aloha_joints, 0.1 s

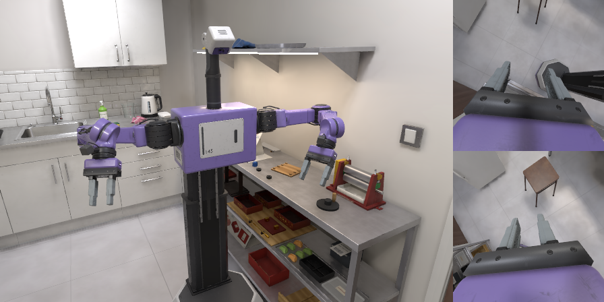R joints 98 128 101 142 55 90 8, 352 -482 281, 53 -20 -82, -35 -94 0, 37. L joints 103 88 82 129 90 74 -53, 429 229 232, 20 -54 -82, -93 -36 1, 72. Torso joints 824. Base. Camera 1179 -458 691, -86 39 -33, 42 91 -2
[1.798, 1.543, 1.424, 2.246, 1.578, 1.294, -0.927, 0.77, 1.709, 2.235, 1.768, 2.471, 0.952, 1.572, 0.148, 0.39, 0.824, 0.000, 0.000, 0.000]

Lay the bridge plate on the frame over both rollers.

[1.797, 1.543, 1.423, 2.244, 1.579, 1.293, -0.929, 0.77, 1.708, 2.229, 1.766, 2.469, 0.948, 1.571, 0.152, 0.39, 0.824, 0.000, 0.000, 0.006]
